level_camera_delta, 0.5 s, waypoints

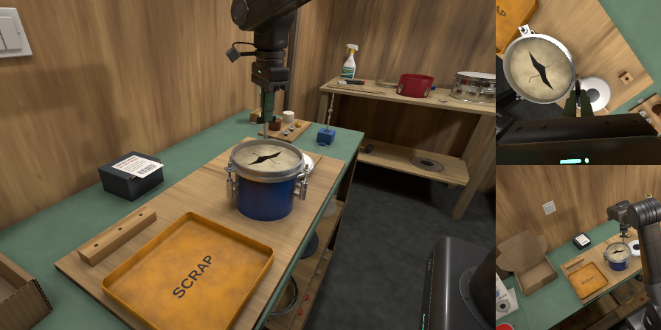R 52 216 635, 0 100 0, -35 0 94, 7. Base. Camera 1230, 1 49 87, 100 -2 0

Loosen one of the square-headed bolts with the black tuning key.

R499500500500426501493 B500500500
